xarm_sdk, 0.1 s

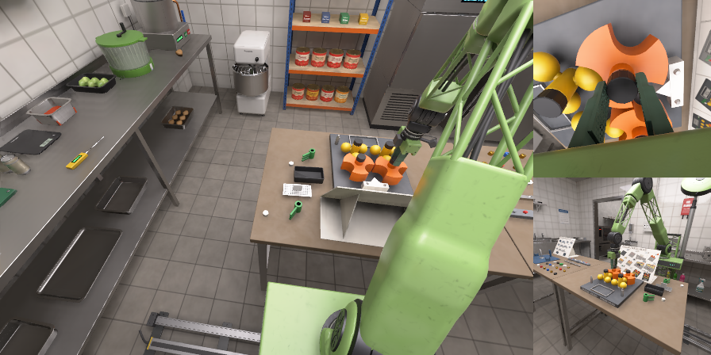R 720 -239 116, 0 0 -100, -100 3 0, 35. Base. Camera 16 205 772, 64 9 -77, 13 -99 0
arm.set_servo_cartesian([719.5, -238.8, 115.6, 179.9, 0.1, -91.8])
arm.set_gripper_position(284)
base.move(0.0, 0.0, 0.0)

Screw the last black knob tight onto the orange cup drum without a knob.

arm.set_servo_cartesian([720.5, -237.7, 114.6, 179.9, 0.1, -113.0])
arm.set_gripper_position(0)
base.move(0.1, -0.1, 0.0)
